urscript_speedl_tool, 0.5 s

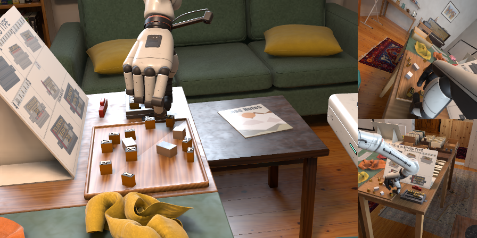R -58 439 1027, -2 100 -9, -18 -9 -98, 11, tips 24 44 154, 25 90 157, 9 61 105, -14 57 94, -31 55 84. Camera 474, -2 40 91, 100 5 0

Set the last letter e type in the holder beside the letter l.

speedl(in_tool([0.036, -0.007, 0.028, 0.00, 0.00, 0.00]), a=5)
rq_move(235)
set_thumb([0.000, 0.000, 0.000])
set_index([0.000, 0.000, 0.000])
set_middle([0.000, 0.000, 0.000])
set_ring([0.000, 0.000, 0.000])
set_little([0.000, 0.000, 0.000])
